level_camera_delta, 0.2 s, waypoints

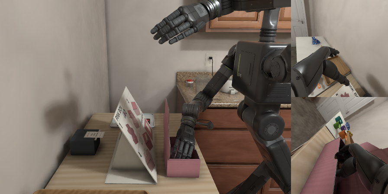R 147 500 763, -37 90 -24, -1 -26 -97, 57, tips 15 11 125, 21 82 125, 4 83 126, -13 78 122, -28 80 109. L 43 9 632, -78 61 15, 27 10 96, 96, tips 15 12 123, 21 -106 124, 4 -106 125, -13 -107 122, -28 -104 102. Base. Camera 540, 0 29 96, 100 0 0

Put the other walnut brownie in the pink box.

R500466504500500500501t500499500i500500500m500500500r500506500l501505500 L500500500 B500500500
